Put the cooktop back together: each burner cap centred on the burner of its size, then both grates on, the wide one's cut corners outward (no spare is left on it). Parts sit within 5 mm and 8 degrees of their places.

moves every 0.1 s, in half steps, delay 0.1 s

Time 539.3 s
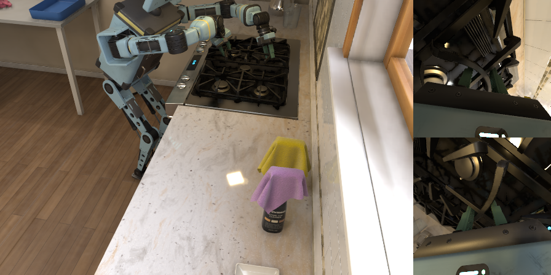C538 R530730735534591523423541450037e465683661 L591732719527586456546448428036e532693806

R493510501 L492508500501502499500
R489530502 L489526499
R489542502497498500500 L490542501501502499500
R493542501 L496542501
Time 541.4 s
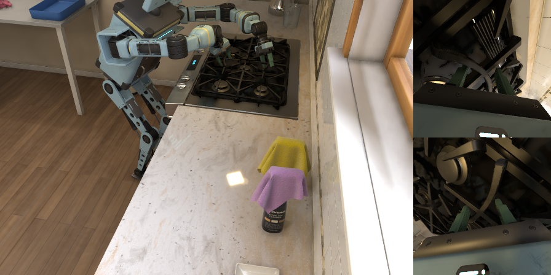C538 R529744735535591522423541451058e466689660 L589745718527585455544447427058e532699807

R491470492 L491470514
R482442489 L486442523
R478420487 L483420529e494462529
R481406493e479446489 L483402523e490450519
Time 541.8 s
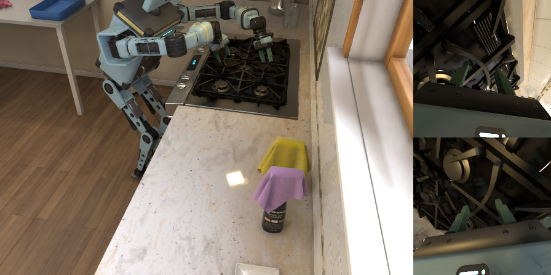C538 R526736733535591522424541451058e464686658 L587737722528585455544447427058e532697811

R479402497 L479398516
R453422507 L453416513
R425452516 L427448517
R425476516 L424474517
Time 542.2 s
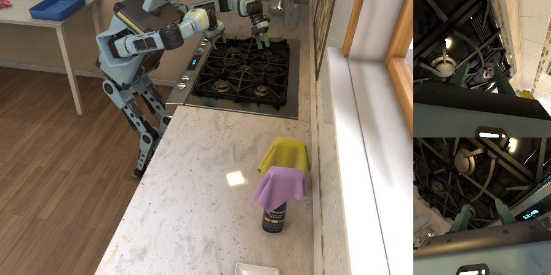C538 R518718734535591522424541451058e460675656 L579718726527585455544447427058e530687816

R441492512 L438490515
R468500507 L467500508
L490504501
hold
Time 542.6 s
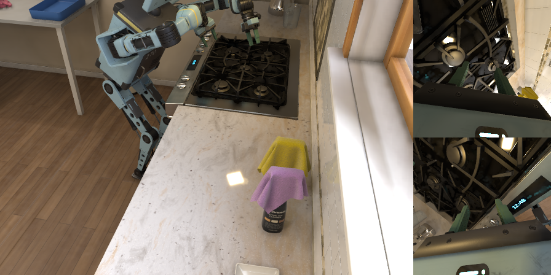C538 R507716736535591522424542451058e457671653 L568715728528585455544447427058e528686823

hold
hold
hold
hold
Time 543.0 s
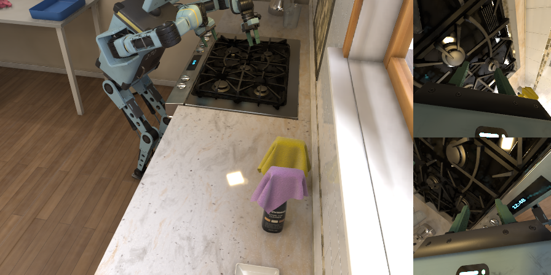C538 R507716736535591522424541451058e457671653 L568716728527585455544447427058e528686823

hold
hold
hold
hold
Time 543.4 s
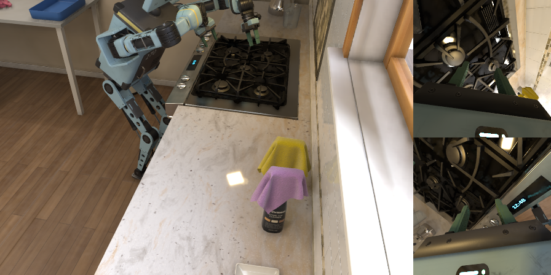C538 R507716736535591522423541451058e457671653 L568716728527585455544447427058e528686823

done
